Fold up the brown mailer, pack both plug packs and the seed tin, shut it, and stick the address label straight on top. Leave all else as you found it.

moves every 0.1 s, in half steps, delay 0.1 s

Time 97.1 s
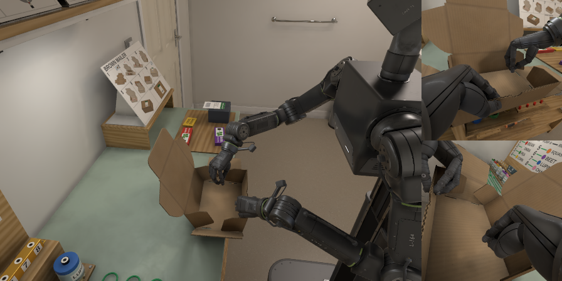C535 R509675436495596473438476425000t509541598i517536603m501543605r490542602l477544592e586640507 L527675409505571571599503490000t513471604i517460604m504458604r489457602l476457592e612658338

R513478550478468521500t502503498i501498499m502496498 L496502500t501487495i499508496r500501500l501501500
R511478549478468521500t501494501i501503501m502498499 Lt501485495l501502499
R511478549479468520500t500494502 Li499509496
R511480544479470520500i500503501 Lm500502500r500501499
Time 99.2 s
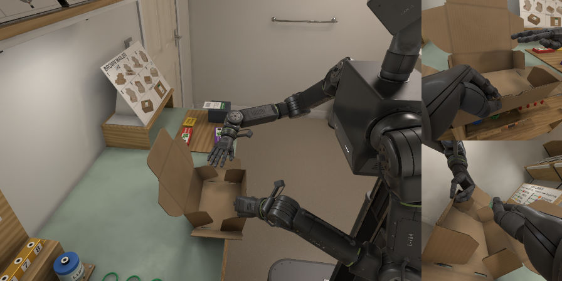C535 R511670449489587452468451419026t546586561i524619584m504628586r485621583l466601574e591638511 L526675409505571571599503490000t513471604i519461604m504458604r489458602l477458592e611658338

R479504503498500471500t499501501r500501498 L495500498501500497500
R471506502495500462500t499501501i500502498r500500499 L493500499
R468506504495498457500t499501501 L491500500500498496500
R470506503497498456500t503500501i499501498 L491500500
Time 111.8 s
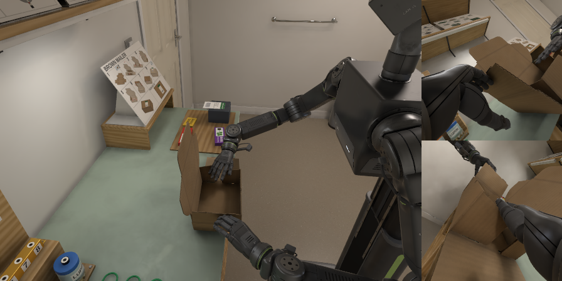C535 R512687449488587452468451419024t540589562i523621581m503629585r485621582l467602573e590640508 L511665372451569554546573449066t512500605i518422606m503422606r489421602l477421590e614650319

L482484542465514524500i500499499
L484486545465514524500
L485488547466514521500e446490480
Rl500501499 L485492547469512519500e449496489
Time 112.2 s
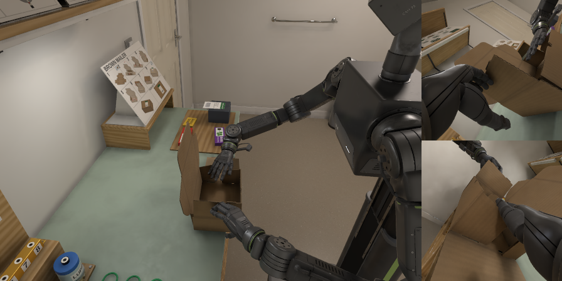C535 R512687449488587452468451419024t541589562i523621581m503629585r485621582l466601574e590640508 L507662380444572541529563428066t512500605i518422605m503422606r489421602l477421590e603648313

Rl500501498 L488504552478508514500
Rl500501498 L490518556489504508500
Rl500501498 L496534555
Rl500501497 L497544552498502501500
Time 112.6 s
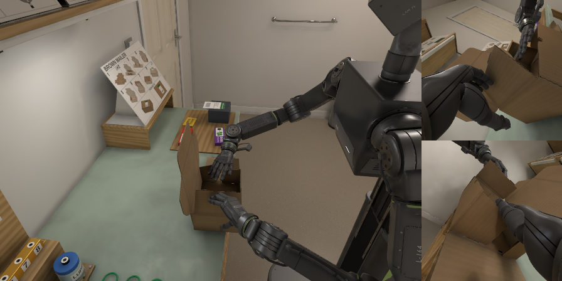C535 R512687449488587452468451419024t541589562i523621581m503629585r485621582l467602574e590640508 L505665389441572536522558421066t512500605i517422605m503422606r489421602l477421590e598651317

Rl500501497 L492544552495506498500i501498501
Rl499502496 L489538547492508498500
Rl499502495 L490522533
Rl499503494 Li501501500
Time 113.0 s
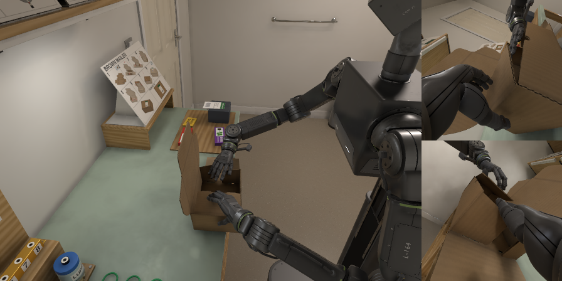C535 R512687449488587452468451419024t541589562i523621581m503629585r485621582l467602573e590640508 L504671396443573536520555419067t512500605i517419605m503422606r489421602l477421590e595653321

Rl499503494
Rl500501500 Lt500498500r500503500l499501501
Rl500499503 Lt500492501i500503501m500502500r500505500l499503501
Lt501486500i500507501m500504499
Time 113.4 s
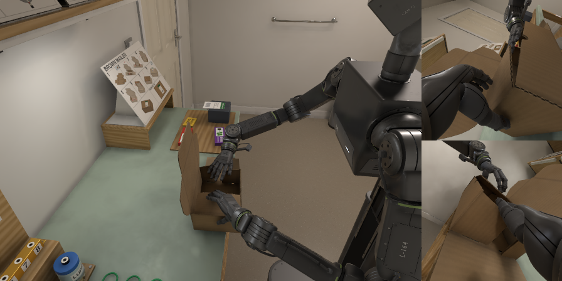C535 R512687449489587452468451419024t541589562i523621581m503629585r485621582l466605569e590640508 L504672397443574536520555419066t512499605i517420605m503422606r489423602l477422591e593654322

L498502501498502501500t501482500i500510501m500505499
L492506502496502502500t502471497i500516501m500507499
L488510502494504501500t503467495i500517500m500507500
R502506499t500498503l501499501 L492512502491510500500t504468492i500518498m500508499r500501500l500501501
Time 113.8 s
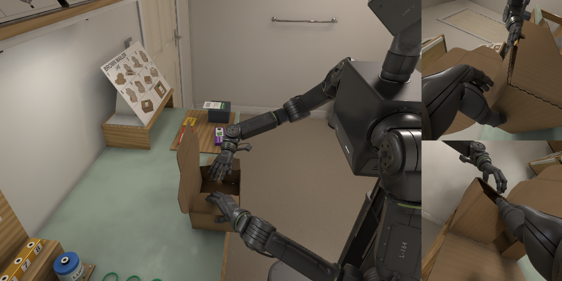C535 R512687449489587452468451419024t541589562i523621581m503629585r485621582l466604571e590640508 L502673397443574535518554418046t509487605i517428606m503430605r489426602l477424591e592653322

R502504499 L499514503487514498500t507469490i500520496m500511498r500507500l500507501
R502502499 L504516503485516497500t506473490i500523495m500513498r500512500l500513500
R502500499 L504518500480514497500t504484495r500514500l500514500
R502498499 L505524502473514497500m501510499r500511500l500510498
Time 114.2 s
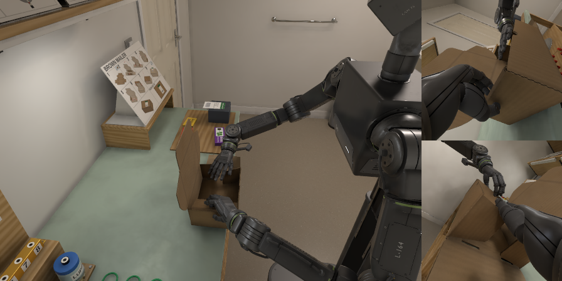C535 R512687449489587452468451419025t542588563i523621581m503629585r485621582l467603572e590640508 L502675397446577534513548413021t510472601i517438605m503439604r489434602l477435593e588652320

Rt500500501 L506528503469514497500t505487496i500515496m501510498r500508500l500506499
R500498500l499500500 L506532503464516497500t506486496i501514497m501511498r500505499l500505500
L505536502461516496500t507484495m500510498r501506498
L504536500461514496500t509482494i500511497m500510498r501506498l500503500
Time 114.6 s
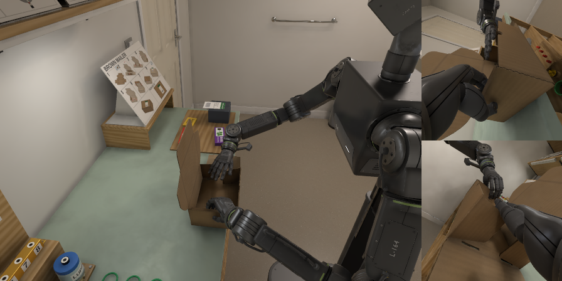C535 R512686449488587452468451419025t542588564i523621581m503629585r485621582l466603572e590640509 L503678396449583522504528404012t507470601i518446604m503444604r489442602l477443592e582651320

R500500500t500500499 L505538497464514497500t508478491i499512496e475498513
Rt501500499 L503532494471514497500t509476490i499513496m501509498r500503499
Rt501500499 L504528491480514497500
L503528489486512496500
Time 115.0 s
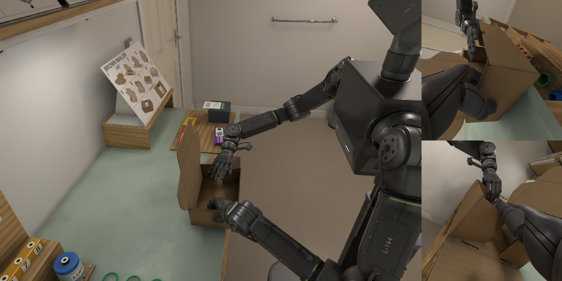C535 R512686450488587452468451419025t542588563i523621581m503629585r485621582l466603572e590640509 L503680396450586512497512401011t506469601i516446604m503445604r490444601l476445592e579650321

Rt500500499 L503528489491508496500
L502524487
L502524487495502498500
Rt503499500 L502524487496502497500
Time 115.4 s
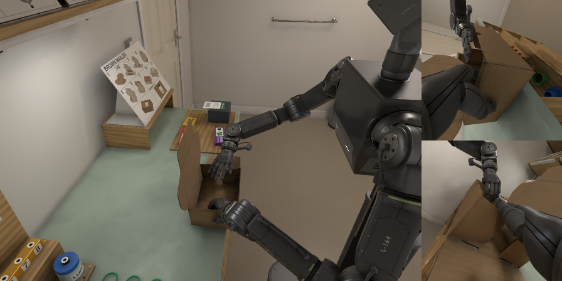C535 R512686450488587452468451419024t541588562i523621581m503629585r485621582l466603572e590640509 L503681395451587511493509401011t506467601i516444605m504444605r489443601l477445592e577649320

Rt502500500 L501524486
Rt503499500 L502524483
R500500496
Rt501500500
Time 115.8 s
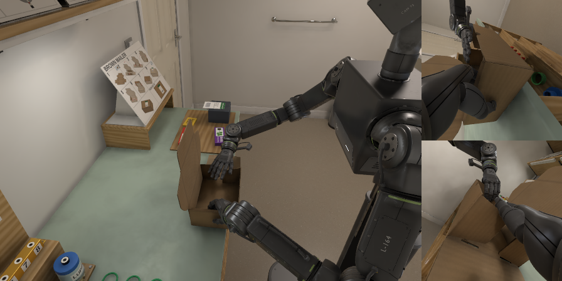C535 R512686450489587452468451419025t543588562i523621581m503629585r485621582l466603572e590640509 L503681395451586512492509401010t506466601i516443605m504443605r489443601l476444592e577648319

Rt501500501
Rt502499501
Rt499500500
Rt498500500
hold
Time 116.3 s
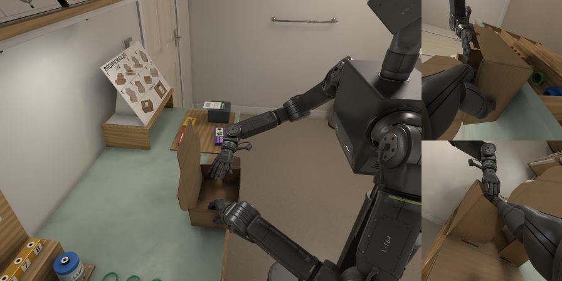C535 R512686450489587452468451419024t543588562i523621581m503629585r485621582l466603572e590640508 L503681395451586512492509401010t506465601i516443605m504443605r489443601l476444592e577648319

hold
Rt501500500
Rt502499501
R499500494t501500501
hold
Rt499500500
R497500495
hold
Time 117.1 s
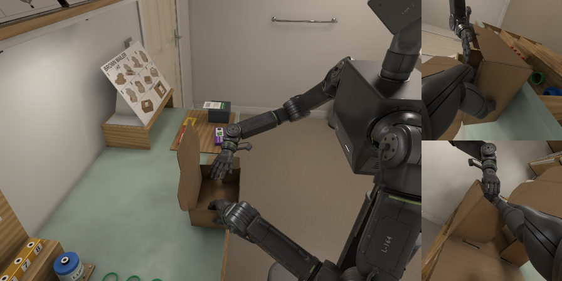C535 R512686450488587452468451419024t544588563i523621581m503629585r485621582l466603572e590640508 L503681394451586512492509401010t506465601i516443605m504443605r489443601l476444592e577648319

hold
L500520488501500497500
L500516488507498496500
L500514488510498497500
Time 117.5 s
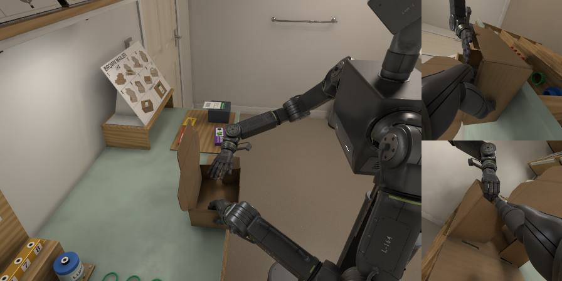C535 R511686449488587452468451419025t543588562i523621581m503629585r485621582l466603572e589640508 L503681394451586513491510401010t506465601i516443605m504443605r489443601l476444592e577648319

L500510488511498496500
L500508488511500496500
L500506491511500496500
L501508493504500498500
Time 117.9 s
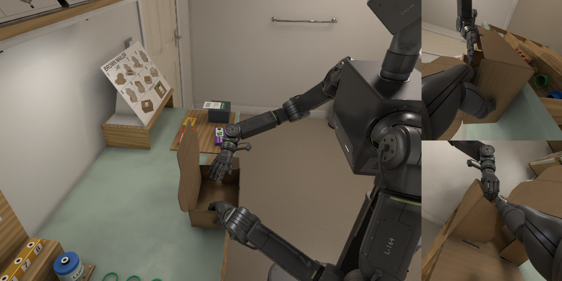C535 R511686449489587452468451419025t542588562i523621581m503629585r485621582l466603572e589640508 L503681394452586518492517402009t506465601i516444605m504443605r490442602l477443592e578648318

L501512497495500498500
Rt501500500 L501514497488500500500
L502516499487498500500
L502520499485498501500
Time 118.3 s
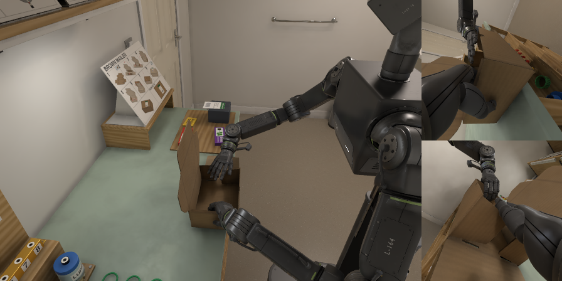C535 R511686449489587452468451419024t542588562i523621581m503629585r485621582l466603572e589640508 L503681394452586518492516402009t507465601i516444605m504444605r490443602l477443592e578648318

Rt500500499 L500522500484498500500
hold
hold
Rt501500501
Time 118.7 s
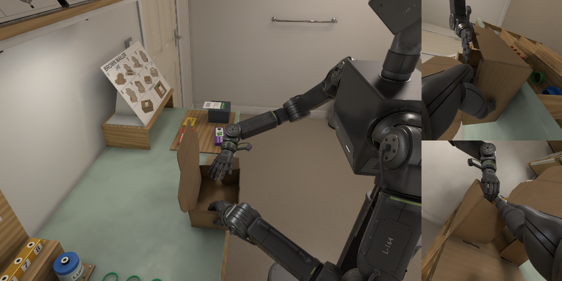C535 R512686449489587452468451419024t542588562i523621581m503629585r485621582l466603572e589640508 L503682394451586511493509401008t506465601i516445605m504444605r490444601l477444592e577648319

Rt503499501
Rt501499501
Rt499500500 L501518497
L501516497501500497500
L500514496505500497500
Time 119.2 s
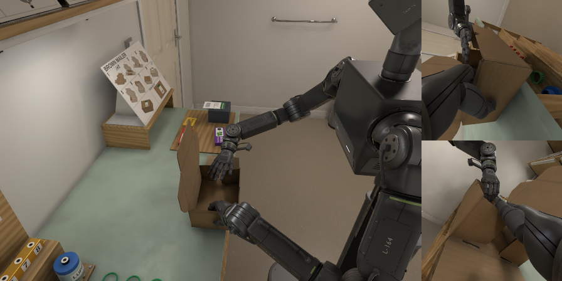C535 R511686449488587452468451419025t543588562i523621581m503629585r485621582l466603572e589640508 L503682394451587511493508401009t506465601i516445605m504444605r490444601l477444592e577648319

L500512496510502497500
L500510496510500497500
Rt500500501 L500506496510500497500
L500504496510500497500
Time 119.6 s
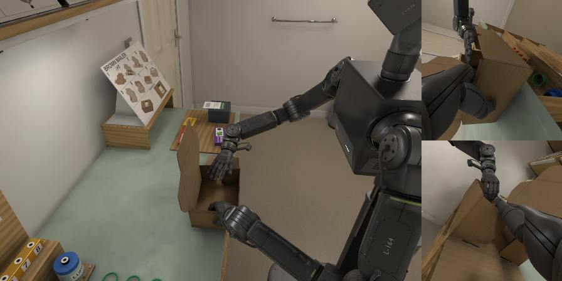C535 R511686449488587452468451419024t543588562i523621581m503629585r485621582l466603572e589640508 L503682394452586516492514401008t506465601i516445605m504444605r490443601l477443592e578648318

Rt499500501 L500504496508500498500
L500506496
L501508497497500499500
Rt499500500 L501510497493498499500
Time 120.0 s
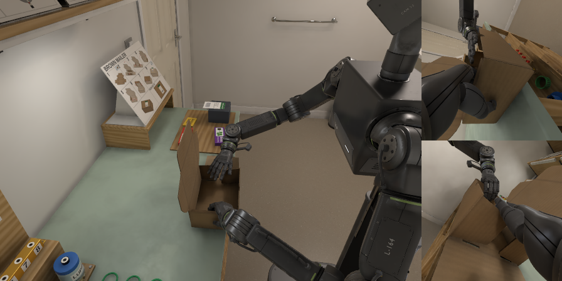C535 R511686449488587452468451419024t543588563i523621581m503629585r485621582l466603572e590640508 L503682394453586520492518402008t507465601i517445605m504444605r490443602l477443592e578648317

Rt499500500 L502512499489498501500
L502514499488500500500
Rt499500500 L502516499487500500500
L500518500488500500500
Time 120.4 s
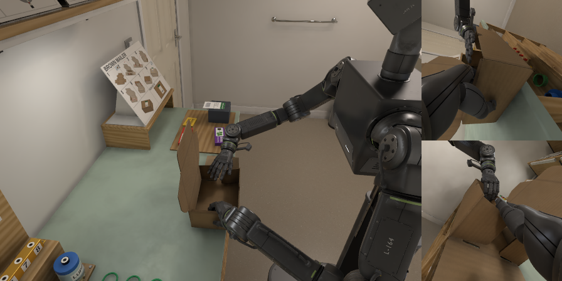C535 R511686449489587452468451419024t541589563i523621581m503629585r485621582l466603572e589640508 L503682393452586515492512401008t507465601i516445605m504444605r490443601l477444592e577648318

L500518500490500499500
L502518499
Rt500500499
hold
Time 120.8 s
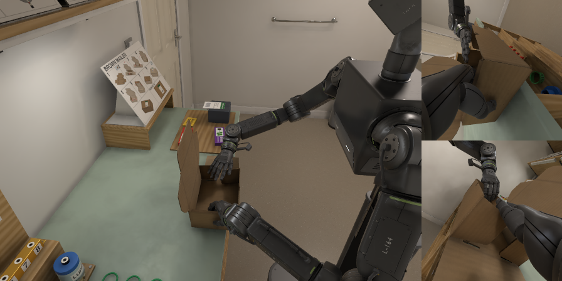C535 R511686449488587452468451419024t540589563i523621581m503629585r485621582l466603572e589640508 L503682393451587511492508401008t507465601i516445604m504445605r490444601l477444592e577648318

hold
Rt501500500 L500516500t505490496i500508498m500505499r500501500
Rt502500501 L498516501499500498500t499500500i500501500m500501500r500501500l501500500
L495514503t500501500i500499500m500499500r500499500l500499500
Rt500500501 L493506504t500501500i500498500m500498500r500498500l500498500
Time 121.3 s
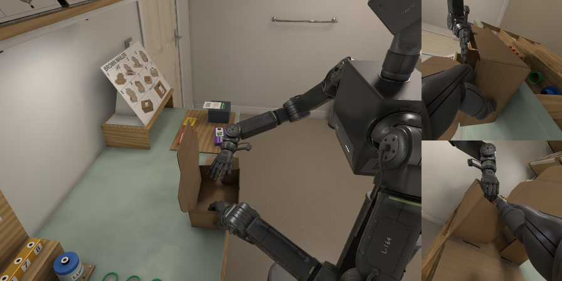C535 R511686449489587452468451419024t542589562i523621581m503629585r485621582l466603572e589640508 L503683394452587511492508401013t506469601i516443605m504443605r490444601l477444592e576648319

R502500499t499500500 L495498503500502500500r500497500l499497500
Rt500499500 L497494504502502499500m500499500
Rt502499500 L496494505t501498499r500499500
L496494505r500502500
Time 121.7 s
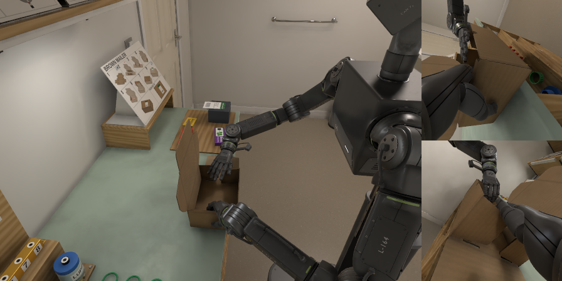C535 R511686449489587452468451419024t541589562i523621581m503629585r485621582l466603572e590640508 L502683395453587512491508401017t506471602i516441605m504441605r489441601l476441592e575648320

Rt501500501 Lm500501499r500503500
Rt500500501 Lt501496498
L502500499t501495498
L502502499
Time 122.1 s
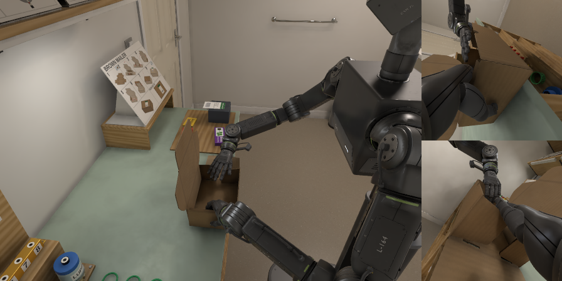C535 R511686449489587452468451419024t542589563i523621581m503629585r485621582l466603572e590640508 L501683395453587512491509401017t506471601i516441605m504441605r489443602l476441592e575648320

Rt500499500 L502504499498500501500t501494498i500502499r500502499
L503506501
L503506501t501494498
Rt500500501 L503506501498500501500t507505503i501498501m500501501r500499501l501499500
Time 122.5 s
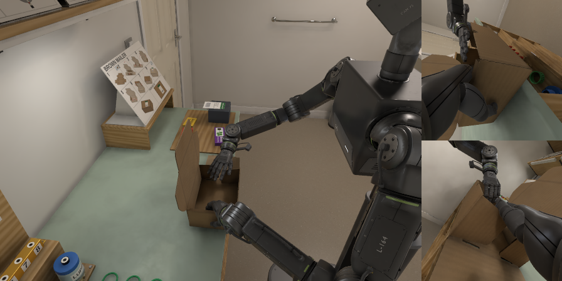C535 R511686449489587452468451419024t541588562i523621581m503629585r485621582l466603572e590640508 L501684395452587511491508401016t506470601i516442604m504442605r489443601l476441592e575648320

Rt501500500 Lt507504503i501499501m500500501r500498501l501502500
Lt506499501i501501500m500501500r500499501
Rt499500500 Lt502495499i501504499l500502500
Lt500505501i501502500l500498500
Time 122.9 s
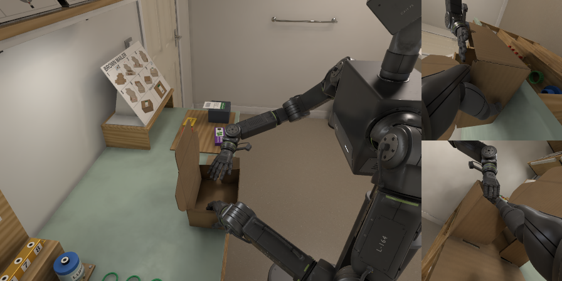C535 R511686449489587452468451419024t541589562i523621581m503629585r485621582l466603572e590640508 L502684395452587511491507401018t512472603i517442605m504442605r489442602l477443592e575648320

Lt500508502m499501500
Lt500509502i500501501
Lt500503500
L501500497i500502500
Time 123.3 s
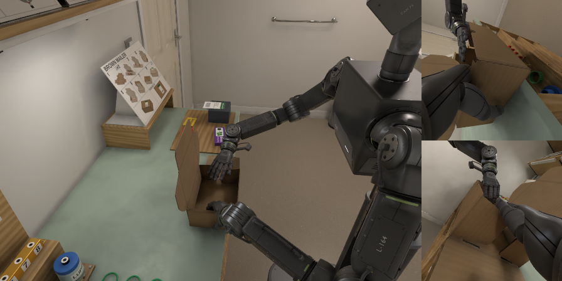C535 R511686449489587452468451419024t540589562i523621581m503629585r485621582l466603572e590640508 L502684395452587511491507401026t512480605i518442606m503442605r489442602l477441592e575648320

L503500496
hold
hold
hold
Lm501501500
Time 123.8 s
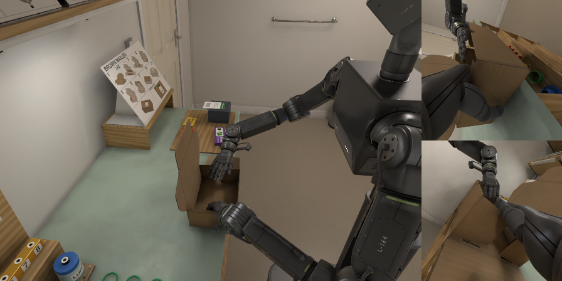C535 R511686449489587452468451419024t540589562i523621581m503629585r485621582l466603572e590640508 L502684395452587511491507401025t512479604i518442606m503442605r489442602l477441592e575648320

L501498497t500496500m501500500r500505500l500505500
hold
L500500496t500496500r500505500l500505500
L502500495t500496500r500499500l500505500
Lt501496499i500504499m500502499r500502499l500501500
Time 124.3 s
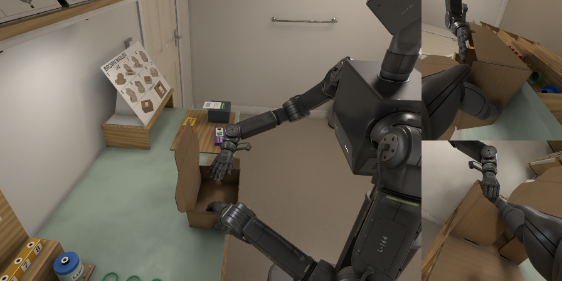C535 R511686449489587452468451419024t540589562i523621581m503629585r485621582l466603572e590640508 L502684395452587511491507401021t513476604i518443606m504442605r489445603l477446592e575648320

L500500496t502484494i499510497m500505498r500503499
L500500496t503474488i499516494m500508497r501505499l500500499
Lt503472486i499516494m500507497r501505499l500502499
Lt503476489m500506499r501505498
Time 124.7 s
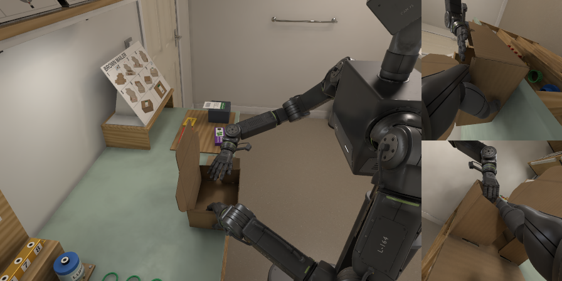C535 R511686449489587452468451419024t541589562i523621581m503629585r485621582l466603572e590640508 L501685394452587510491507401005t513467602i517451603m504449603r490448602l477447591e575648320

Li500511496r500505498
Lt503477488m500505499
Lt503476487i500512496m500506498
Lt503475487
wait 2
L502494499509500500500t503476488
L502492499517500498500i498511496
